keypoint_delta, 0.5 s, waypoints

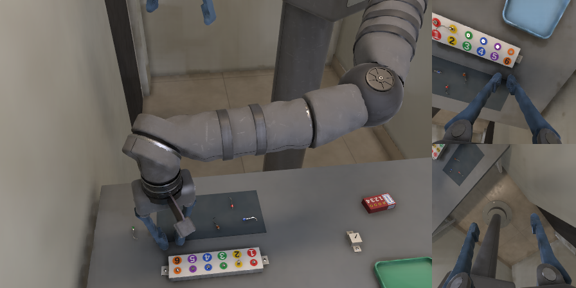R -76 325 749, 0 100 0, -90 0 44, 124. L -90 620 395, 0 100 0, -95 0 -30, 14. Camera 639, 0 69 73, 100 0 0

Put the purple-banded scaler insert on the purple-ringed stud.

R500500500 L483492508496501498505501500
